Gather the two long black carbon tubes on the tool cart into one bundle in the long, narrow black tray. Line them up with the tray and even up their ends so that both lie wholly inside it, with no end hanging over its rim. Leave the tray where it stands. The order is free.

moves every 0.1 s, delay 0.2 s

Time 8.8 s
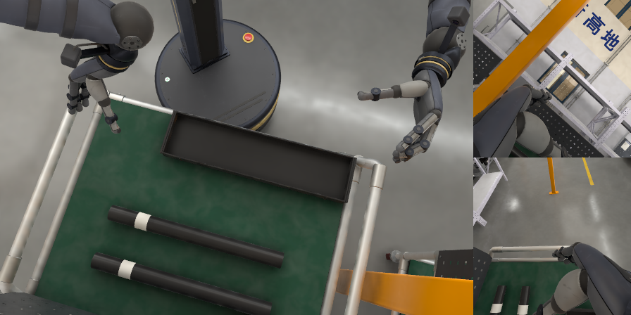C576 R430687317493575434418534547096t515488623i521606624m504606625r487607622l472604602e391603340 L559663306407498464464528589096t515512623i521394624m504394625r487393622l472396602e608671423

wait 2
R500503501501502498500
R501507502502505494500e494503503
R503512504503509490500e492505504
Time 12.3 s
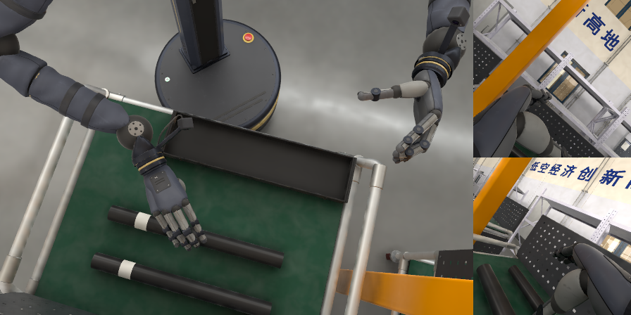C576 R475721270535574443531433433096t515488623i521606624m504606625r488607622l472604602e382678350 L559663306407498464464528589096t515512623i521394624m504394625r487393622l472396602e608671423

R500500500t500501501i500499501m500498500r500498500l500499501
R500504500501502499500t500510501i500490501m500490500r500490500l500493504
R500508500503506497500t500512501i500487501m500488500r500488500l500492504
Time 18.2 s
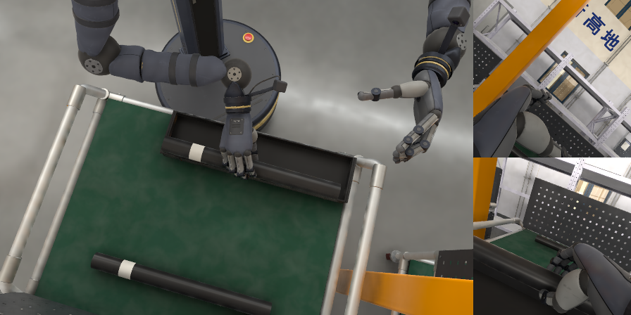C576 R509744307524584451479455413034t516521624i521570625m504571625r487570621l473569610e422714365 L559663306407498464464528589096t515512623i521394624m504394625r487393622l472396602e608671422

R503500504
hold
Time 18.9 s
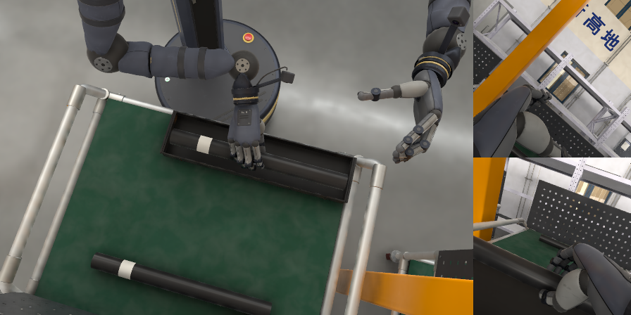C576 R513745311524584451479455413034t516521625i521569625m504570625r487570621l472569610e426715367 L559663306407498464464528589096t515512623i521394624m504394625r487393622l472396602e608671423

R499516500506500498500
R499516500505500498500t498520495m500495499
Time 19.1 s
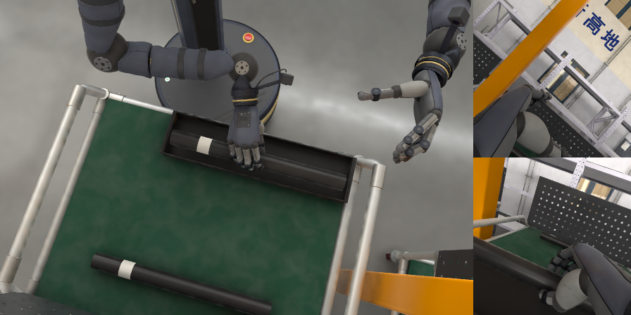C576 R512748311525585453478458412034t516521625i521569625m504570625r487570621l472569610e425715367 L559663306407498464464528589096t515512623i521394624m504394625r487393622l472396602e608671423

R499514500504500499500
R499510500
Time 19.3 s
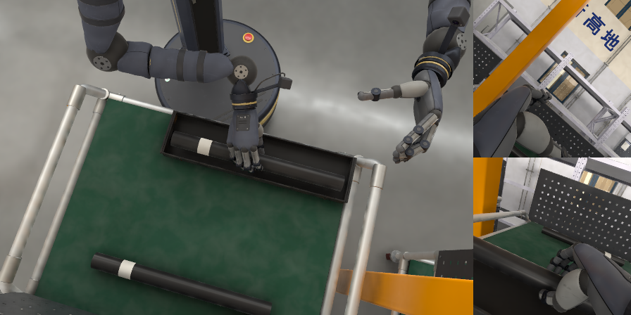C576 R512752311526586457478462410034t516521625i521569625m504570625r487570621l472569610e425716368 L559663306407498464464528589096t515512623i521394624m504394625r487393622l472396602e608671423

R500505500501500500500
R500502500
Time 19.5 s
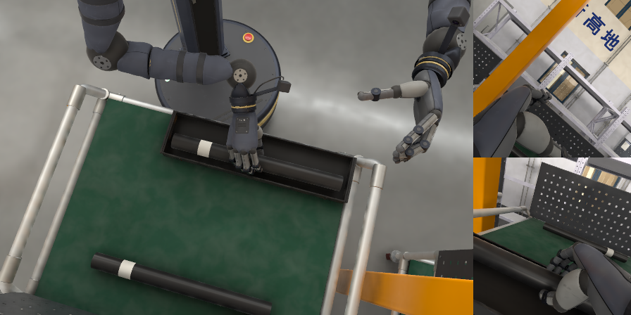C576 R512755311527587460478465409034t515521625i521569625m504571625r487570621l472569610e425716368 L559663306407498464464528589096t515512623i521394624m504394625r487393622l472396602e608671423

hold
hold
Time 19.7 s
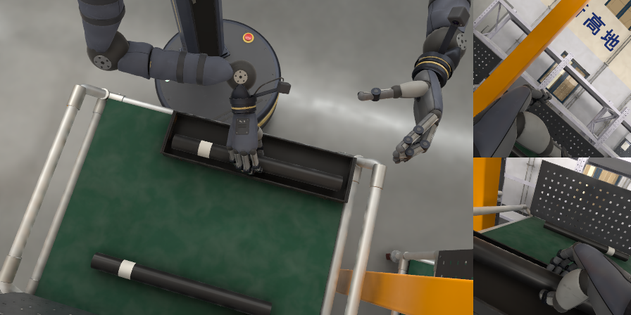C576 R512756311527588460478465409034t515521625i521569625m504571626r487570621l472569610e425716368 L559663306407498464464528589096t515512623i521394624m504394625r487393622l472396602e608671423

R499501500t499510498i500495499m500497499r500499500
Rt499500500i500499500m500499500r500499500l500499500
Rt500499500i500502500m500502500r500502500l500502500
Rt500498500i500503500m500503500r500503500l500503500
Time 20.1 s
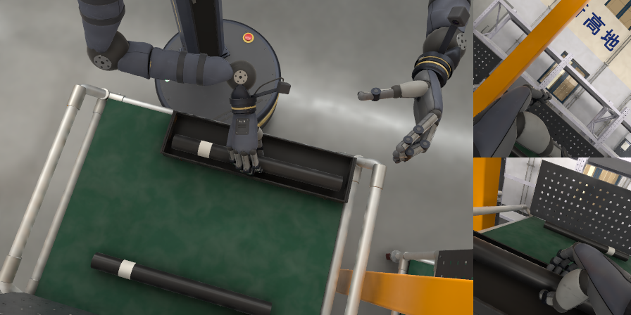C576 R512756311527587460478465409035t515520625i521570625m504571626r487570622l472569610e425716368 L559663306407498464464528589096t515512623i521394624m504394625r487393622l472396602e608671423

Rt500497500i500504500m500504500r500505500l500505500
R500500500t500495500i500506500m500506500r500506500l500510500
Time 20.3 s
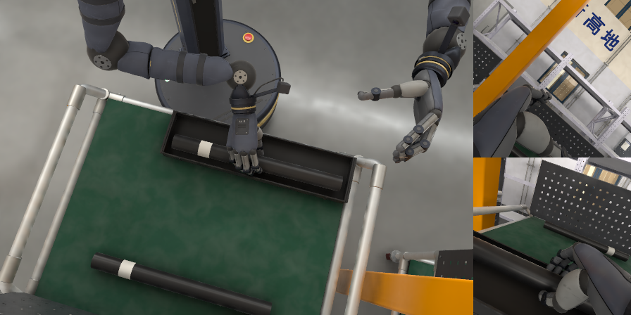C576 R512756311527587460478465409037t516519625i521571626m504572626r487571622l472570610e425716368 L559663306407498464464528589096t515512623i521394624m504394625r487393622l472396602e608671423

Rt500497500m500504500l500508500
hold
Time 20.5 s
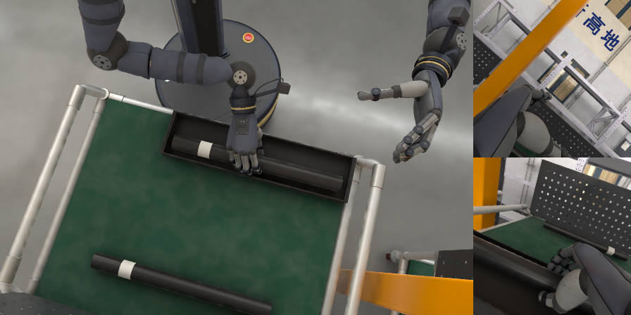C576 R512756311527588460478465409042t515517625i521574626m504574626r487574622l472573610e425716368 L559663306407498464464528589096t515512623i521394624m504394625r487393622l472396602e608671423

Rt500501500
hold
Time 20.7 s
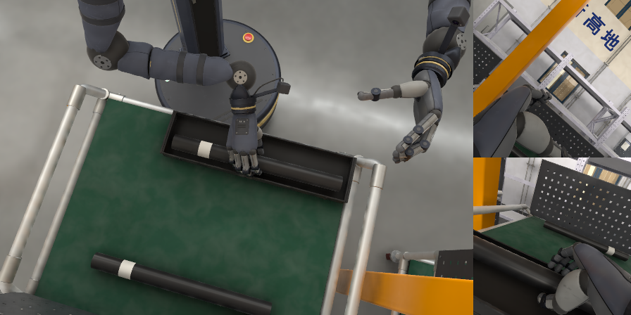C576 R512756311527588460478465409047t515515625i521577626m504578626r487577622l472580610e425716368 L559663306407498464464528589096t515512623i521394624m504394625r487393622l472396602e608671423

R500497500r500502500
R501491502e499498496
R501483504r500501500
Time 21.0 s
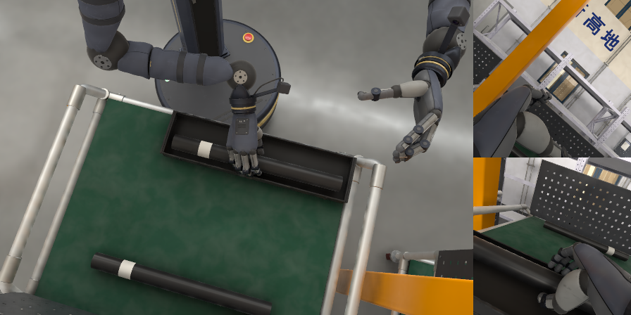C576 R512756311527588460478465409047t515516625i521578626m504578626r487577622l472580610e425716368 L559663306407498464464528589096t515512623i521394624m504394625r487393622l472396602e608671423

R501475505r500499500
R497469500499500500500
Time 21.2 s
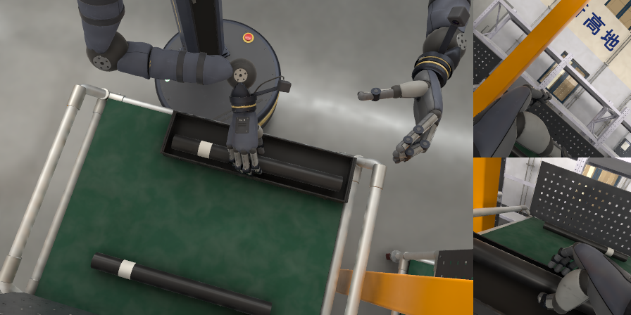C576 R512753312527588460478465409046t515516625i521578626m504578626r487579622l472580610e425716368 L559663306407498464464528589096t515512623i521394624m504394625r487393622l472396602e608671422

R491466489498500500500
R483473475498501501500e486490484
